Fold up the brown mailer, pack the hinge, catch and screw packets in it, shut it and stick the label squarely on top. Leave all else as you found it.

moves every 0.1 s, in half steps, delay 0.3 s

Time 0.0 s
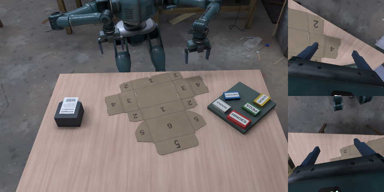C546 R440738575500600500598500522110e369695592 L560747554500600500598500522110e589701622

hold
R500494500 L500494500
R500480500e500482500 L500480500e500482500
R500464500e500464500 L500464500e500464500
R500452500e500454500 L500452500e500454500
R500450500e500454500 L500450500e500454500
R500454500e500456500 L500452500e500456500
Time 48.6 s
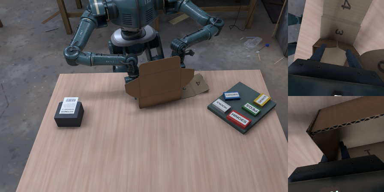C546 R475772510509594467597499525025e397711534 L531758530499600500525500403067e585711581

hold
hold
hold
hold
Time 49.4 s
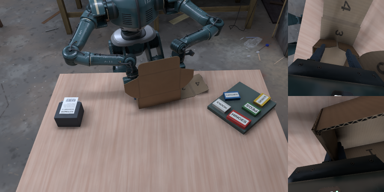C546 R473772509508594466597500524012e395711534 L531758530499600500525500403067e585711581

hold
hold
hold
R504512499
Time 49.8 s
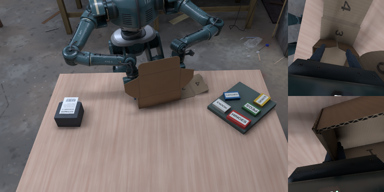C546 R473772509508594467597501524011e396711534 L531758530499600500525500403067e585711581

R502522499
R502534501
R502546501
R502548501e506512502
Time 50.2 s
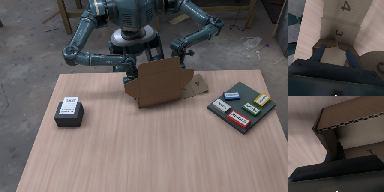C546 R473772509508594466597500524010e396711534 L531758530500600500525500403067e585711581

R501554502e505518503
R502554501e503522505
R502552501
R502552501
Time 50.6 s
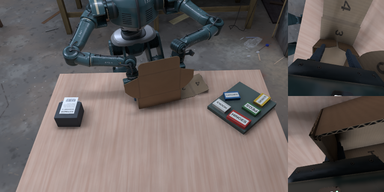C546 R473774509508594466597501524010e396712534 L531758530499600500525500403067e585711581

R502552499499498498508
R502550499
R502546499499500498513
R501540498
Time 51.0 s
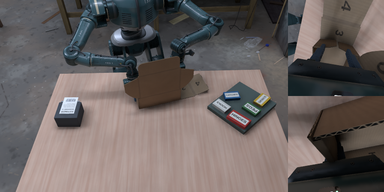C546 R473775509507594467597501524010e396712534 L531758530499600500525500403067e585711581

R499534496
R499524496
R499516496
R499514496
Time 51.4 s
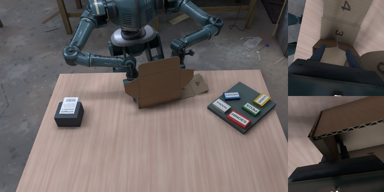C546 R473775509510595469597498525024e396712534 L531758530499600500525500403067e585711581

hold
hold
L510490501
L520468503501498498460
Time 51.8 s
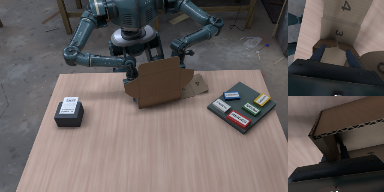C546 R473775509509594468597499525024e396712534 L531758530499600500525500403067e585711581

L528466503498484499460
L532480504498470499460
L536492505500462500500
L535496507502462501460
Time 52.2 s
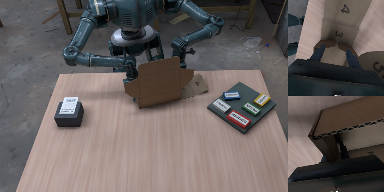C546 R473775509509594468597499525024e395712534 L533755531500600501525501403067e586709582

L535500507500462500460
L538504506500460500460
L538508506500460500462
L536510505500462500500
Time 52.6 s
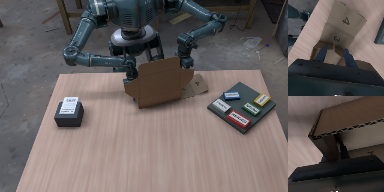C546 R473775509509594467597499525024e395712534 L541752532500600500552500414042e591708588

L535510507500462500500
L535510507502462501500e516498525
L536510505502462501500e516496525
L536510505500462500500e514498524
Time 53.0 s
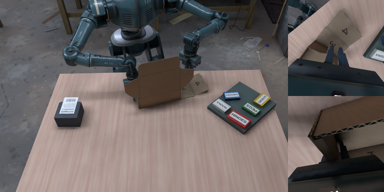C546 R473775509509594467597499525024e395712534 L548753534500600500572500431011e594709592

L535510507500462500500e514498524
L537510508500462500500e512500524
L537510508500462500500
L535510507500462500500
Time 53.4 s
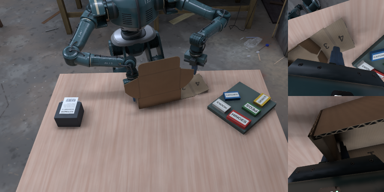C546 R473775509509594467597499525024e395712534 L556755536500600500589500454000e597708597

L536510505500462500500
L536510505500462500500
L535512507502462501500
L531514506502462501500
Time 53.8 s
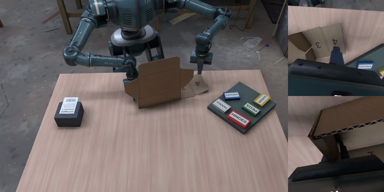C546 R473775509509594467597499525024e395712534 L564756538500600500598500481000e600708603

L530524506500464500500
L526538505500470500500
L520566503500482500500
L510586501
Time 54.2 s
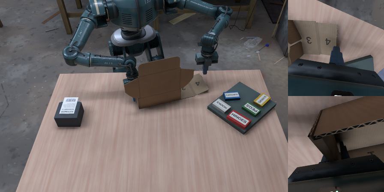C546 R473775509509594467597499525024e395712534 L572759539500600500599500513000e602709608

L502562499
L501524498
hold
hold
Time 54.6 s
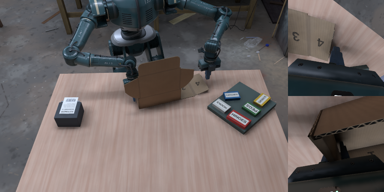C546 R473775509509594467597499525024e395712534 L575771540500600500597500525000e602713610

L497510497
L493518494
L489514493
L487502495
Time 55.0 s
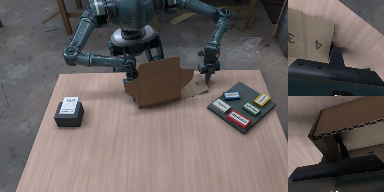C546 R473775509509594467597499525024e395712534 L575774540500600500597500524000e601714610

L488488497
L490474497e503486495
L486448496e504480493
L483424495499500502514e504472491
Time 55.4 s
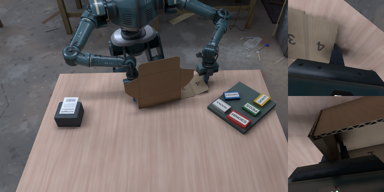C546 R473775509509594467597499525024e395712534 L573775539500600500597500524000e601715608

L473418491496500515500e505476497
L466428489494500530527
L454444488493500535500
L446456486490500537524
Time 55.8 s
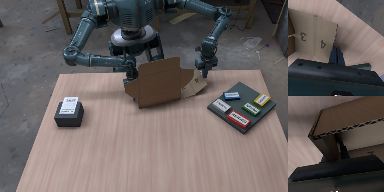C546 R473775509509594467597499525024e395712534 L570763539498600499597502524005e601711607

L440472484490500537500
L440486484492500537522
L448498486493500533500
L460508487494500530521
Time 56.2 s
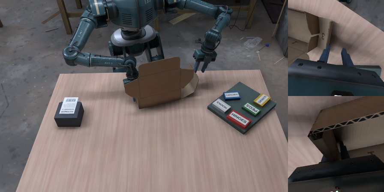C546 R473775509509594467597499525024e395712534 L559751536473596492593528524041e602709608

L464516488493500525500
L463520490494500523519
L463520490495502519500
L461522490496502514517
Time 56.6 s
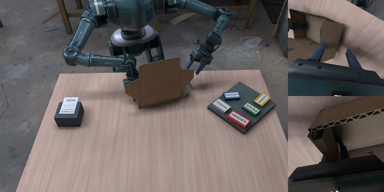C546 R473775509509594467597499525024e395712534 L549751533451586487584551522071e602713609

L452524487499500502500
L440526484503500488500e480508458
L435522481507500475496
L439518482509500467485
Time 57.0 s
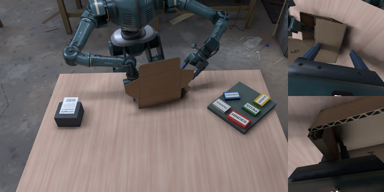C546 R473775509509594467597499525024e395712534 L541755531441579484577561519098e600718610

L452518487509500465500
L463518490510500463484
L483522494510500463500
L499526496510500463489
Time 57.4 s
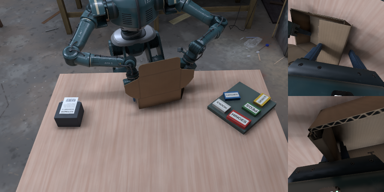C546 R473775509509594467597499525024e396712534 L527759528456589489586545522083e594719597

L507528496503498464500
L510528494495498466493
L513530491485498469500
L514530485478498474490
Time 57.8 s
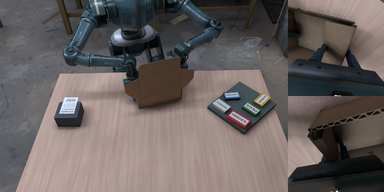C546 R473775509509594467597499525024e396712534 L524764527482598495595519524063e586717585

L517530484470498480491
L516524486468500488490
L517516490475500493500
L518508494486500496477e517494515
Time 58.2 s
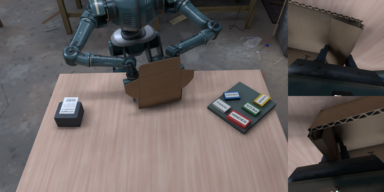C546 R473775509509594467597499525024e396712534 L527770525504598482597501525046e582717581

L523500500494500498500e515490512
L526498503
L520498501501498498490
L515500500501498498484
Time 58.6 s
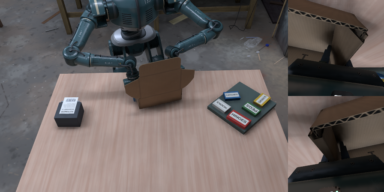C546 R474774509509594467597499524024e396712534 L529772523508594467597500524027e585718585

hold
hold
hold
L502500499502500499497
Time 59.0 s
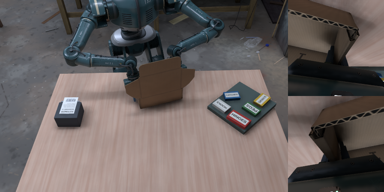C546 R474775509509594468597499524024e396712534 L532772524508594466597501525012e587717587

hold
hold
hold
L502510499
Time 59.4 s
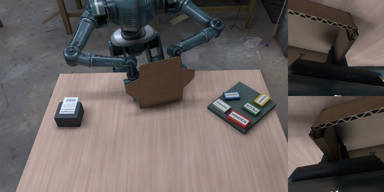C546 R474775509509594468597499524024e396712534 L532772524509594467597500525010e587717587

L501522498
L501530498
L501538498
R494518500 L500546500
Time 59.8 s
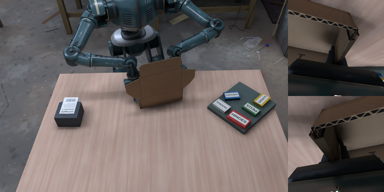C546 R474775509509594467597499524024e396712534 L533773524509594467597500525009e587717587

L500552500
L500550500501500502500
L501550498
L501550498
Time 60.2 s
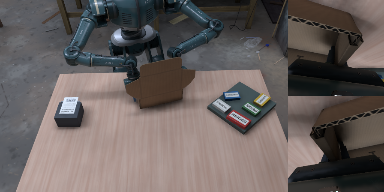C546 R474775509508594467597500524024e397712534 L533775524509594466597499525009e587719587

R501504496502500501500 L501504496500500500503
hold
hold
hold
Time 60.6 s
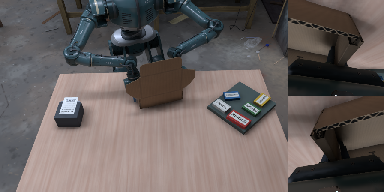C546 R474775509508594468597500524024e397712534 L533776524508594468597500525009e587719587

hold
R494514500498500499500 L499524502500500500505
R491520504 L497538505500500500511
R491522504 L498540506
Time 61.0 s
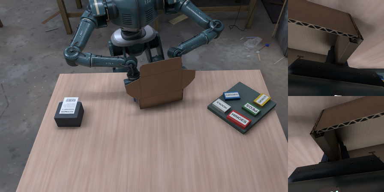C546 R474774509508595468597500524024e397712534 L533775523508594468597500525012e587719587

R491524504 L500538506
L501528504
L501520504
hold
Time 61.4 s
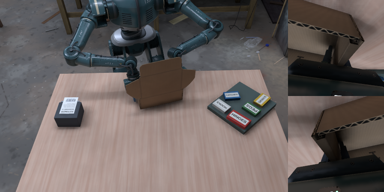C546 R474775509508594468597499523024e397712534 L532776523507595468597501525023e586719587

L501520502
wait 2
R497488495498498499504 L500490500499500498504
R500458494501496502500 L501458498504500499500
R503434497510496503500 L498432499510502503500e504464486
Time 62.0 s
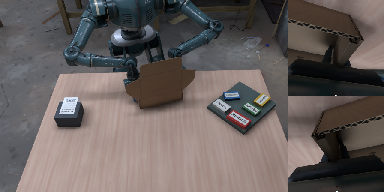C546 R474775509508595469597499523024e397712534 L532775524507595469597501525023e586719587

R499430510519498505500 L497428512519502505500e501456482
R496432514525500507500 L496432514525500507500e495464480
R495436513524498504472 L502436517525498507540e496470484
R484454506507490498500 L532450529514492504540
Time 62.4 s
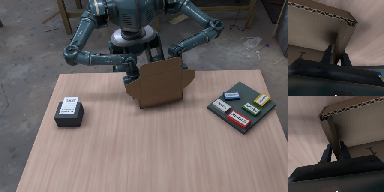C546 R474767508507596473597500525028e397709533 L532768524507596474597500524027e587716585

R471472499487482488500 L564464541501486498540
R467480493477478484500 L583482544495484497532
R465482493477476484500 L589496538495484497500
R467482493477476484500 L595504523497482497500
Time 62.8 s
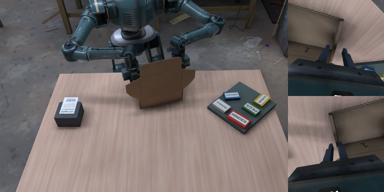C546 R472754511505599486596499528013e396702532 L535754528503599489596500527045e588709584

R467482493475476483500 L595504502495482497500
R467482491476476481500 L588508473495482497500
R470480490478476482500 L578510448495482497500
R476480488477476484500 L572510432495482497500e492496481
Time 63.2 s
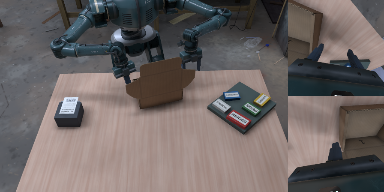C546 R464750510521594472589494545000e380702539 L554752536507599486592499539077e599707599

R483478485475478483500 L565510424495482497500e487498472
R490476483478478482500 L564512422493482496500e481500462
R495476480478476482500 L562512421493484496500
R502474476475476483500 L563510423493484496500
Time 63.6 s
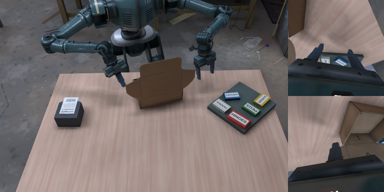C546 R458744507541582460577493563000e364701553 L573754525512598483585499552077e599706600

R508472475475476483500 L564510422495484497500
R510472476477478484500e488494515 L562510421495484497500
R508474475479480484500e491490510 L560510421493484496500
R506484485487486488500e494496507 L556508428493486496500
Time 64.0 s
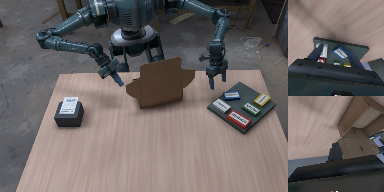C546 R457739504556570456566495575000e359700558 L586756510516597481579499562077e596706593

L550508435495486497500
L538504448495490497500
L517502473
L504500493499498498500
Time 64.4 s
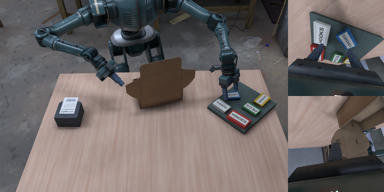C546 R459734499569557456554500584000e357699560 L599759495520596480571500570077e586706581

R500500500
hold
hold
hold
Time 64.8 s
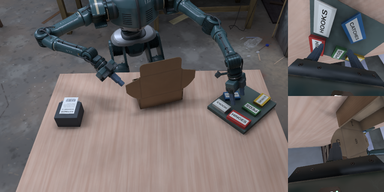C546 R459734499569557456554500584000e357699561 L604759488523595479567500574077e578704574

L500498500
hold
hold
hold
B504501498
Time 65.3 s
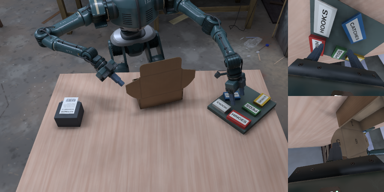C546 R459734499569557456554500584000e357699561 L604759488523595479567500574077e578704574

B515502492
B529503485
B538504481
B536504481
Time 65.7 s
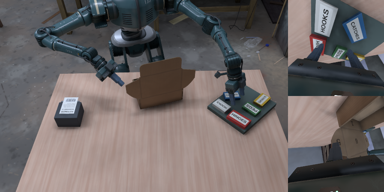C546 R459734498569557455554500584000e357699560 L604758487523595478568500574077e579704573

B523503487
hold
hold
hold
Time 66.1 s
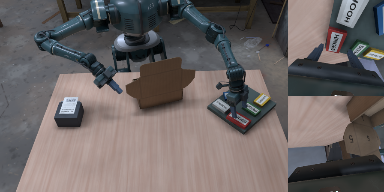C546 R457735485567557452558500581000e358699553 L601760466522595478572500570077e580704555

L500502500
hold
hold
hold
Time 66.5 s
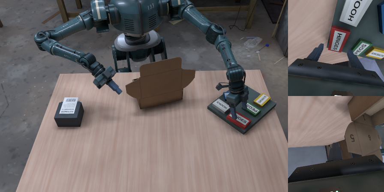C546 R457734485567557452559500581000e359699552 L601759465522595477572500570077e580704552

hold
L504518499500500500496
L506538499
L504550499
L502548500502500500496
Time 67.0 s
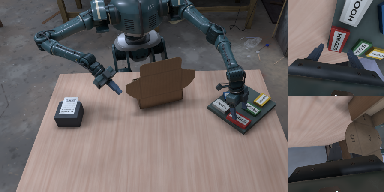C546 R457734485567557452559500581000e359699552 L601759465522595477572500570077e581704552

L500536500
L498520500500500500496
L500510500
L500502500500500500497
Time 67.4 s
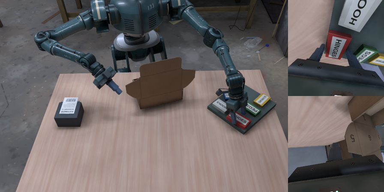C546 R457734485567557452559500581000e359699552 L602769465522595478572500570069e577708551

hold
L498498500500500500496
L500500500
L502500500498500500496
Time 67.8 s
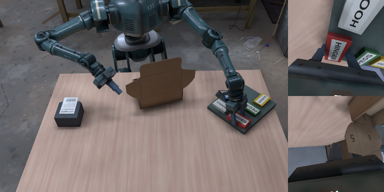C546 R457734485567557452559500581000e359699552 L602771465522595478572499570062e576709550

hold
L500500500500500500496
hold
hold
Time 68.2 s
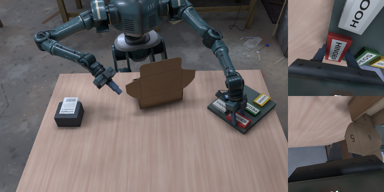C546 R457734485567557452559500581000e359699552 L602771465522595478572500570058e577709551

hold
L493462513
L486428532
L481432555500504500500
L473460574500508500500e580490571
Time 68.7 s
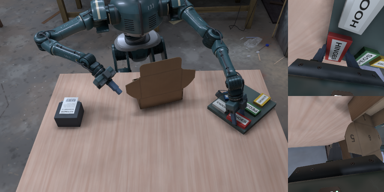C546 R457734485567557452559500581000e359699552 L602771465522595478572500570057e577709551

L468478588502510500500e572496577
L467482597502510502500e564496578
L464484599502510502500
L464488601502510500500
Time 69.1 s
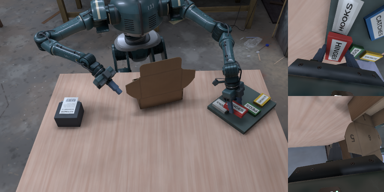C546 R457734485567557452559500581000e359699552 L597759475522595477574500567057e592707563

L464486601502510500500
L464486601502510500500
L462484599502510500500
L462486599500510500500
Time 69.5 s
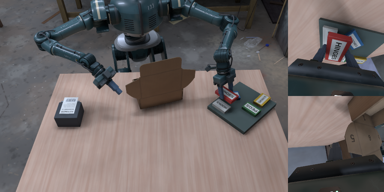C546 R457734485567557452559500581000e359699552 L589755499519595475579500561057e606706584

L455490595500510500500
L442492588502510500500
L430496578502510500500
L421500572502510500500e503494505
